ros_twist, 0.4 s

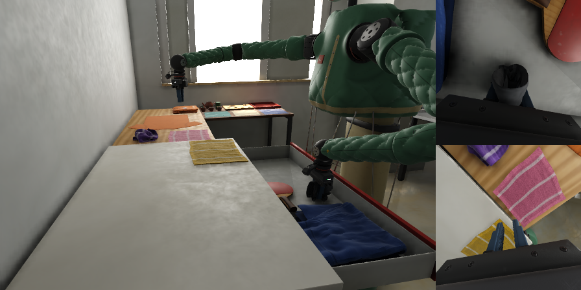R 830 -362 1055, -1 0 -100, -46 -89 1, 20. L 281 257 722, 1 -11 -99, 8 -99 11, 28. Base. Camera 841 1187 1285, -14 -94 -32, -99 15 -2

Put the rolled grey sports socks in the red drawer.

right_twist: {linear: {x: 0.000, y: 0.000, z: 0.000}, angular: {x: 0.00, y: 0.00, z: 0.00}}
right_gripper: {position: 0.020}
left_twist: {linear: {x: -0.001, y: -0.001, z: -0.007}, angular: {x: 0.00, y: 0.00, z: 0.00}}
left_gripper: {position: 0.027}
cmd_vel: {linear: {x: 0.000, y: 0.000}, angular: {z: 0.000}}
